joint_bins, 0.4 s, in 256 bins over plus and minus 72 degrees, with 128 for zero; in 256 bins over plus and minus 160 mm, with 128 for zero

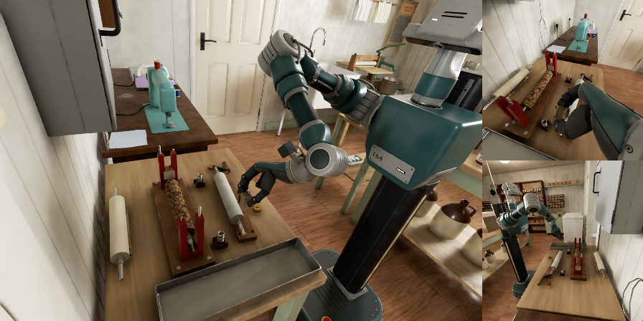R joints 116 15 -120 114 -102 100 14, 513 -60 922, 54 1 -84, 0 -100 0, 29, tips 15 25 124, 24 69 125, 6 69 125, -10 42 56, -22 41 51. Torso joints 598. Base. Camera 765 343 1339, -40 -74 -55, -90 42 10

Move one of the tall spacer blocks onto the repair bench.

115 123 121 145 122 130 156 39 128 128 128 128 128 128 128 128 128 128 128 128 128 128 128 128 128 128 128
